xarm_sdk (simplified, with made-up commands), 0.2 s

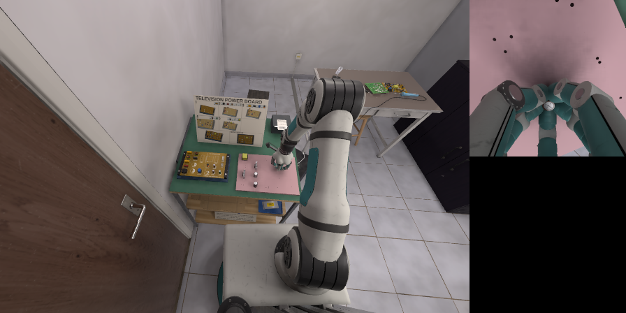R 550 -76 37, 0 0 -100, -9 -100 0, 6, tips 0 -10 147, 10 -3 147, 7 10 147, -7 10 147, -10 -3 146. Base. Camera 16 185 897, 58 -1 -82, -2 -100 0
arm.set_servo_cartesian([549.5, -76.2, 36.7, 179.8, 0.0, -5.4])
arm.set_gripper_position(34)
arm.move_thumb(0.0, -9.7, 146.6)
arm.move_index(10.0, -3.0, 146.7)
arm.move_middle(6.8, 9.7, 146.5)
arm.move_ring(-7.2, 9.5, 146.9)
arm.move_little(-10.2, -3.2, 146.0)
base.move(0.0, 0.0, 0.0)

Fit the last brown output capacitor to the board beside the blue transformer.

arm.set_servo_cartesian([549.4, -76.3, 45.0, 179.8, 0.0, -5.4])
arm.set_gripper_position(105)
arm.move_thumb(0.0, 12.7, 131.1)
arm.move_index(-20.0, 7.0, 122.7)
arm.move_middle(-11.8, -15.9, 123.3)
arm.move_ring(12.2, -17.0, 122.6)
arm.move_little(17.4, 5.2, 123.7)
base.move(0.1, 0.1, 0.0)
